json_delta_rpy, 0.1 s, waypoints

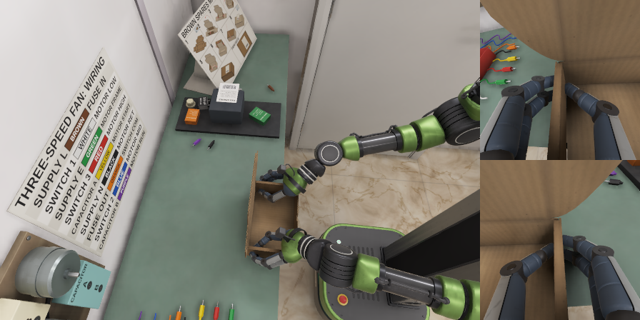R 563 -95 886, 82 -2 -58, -1 -100 3, 3, tips 0 -13 143, 12 8 146, -12 7 146. L 564 118 906, 84 13 -52, -2 -96 -28, 4, tips 0 13 144, 12 -11 144, -12 -5 145. Base. Camera 559 306 1706, 9 -52 -85, -99 -12 -4

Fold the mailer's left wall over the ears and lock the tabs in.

{"right": {"position": {"x": -3.9, "y": 0.4, "z": -10.5}, "rotation": {"roll": -0.3, "pitch": -1.9, "yaw": 0.2}, "grip": 0.00, "thumb": {"thumb_x": 0.0, "thumb_y": 21.4, "thumb_z": -11.1}, "index": {"index_x": 0.0, "index_y": -18.9, "index_z": -9.6}, "middle": {"middle_x": 0.0, "middle_y": -20.0, "middle_z": -10.7}}, "left": {"position": {"x": 1.4, "y": 2.2, "z": 0.2}, "rotation": {"roll": -0.6, "pitch": -0.1, "yaw": 0.2}, "grip": 0.00, "thumb": {"thumb_x": 0.0, "thumb_y": -24.1, "thumb_z": -13.1}, "index": {"index_x": 0.0, "index_y": 11.1, "index_z": -4.9}, "middle": {"middle_x": 0.0, "middle_y": 17.4, "middle_z": -9.3}}, "base": {"forward": -0.4, "left": 0.1, "turn_left": 0.0}}
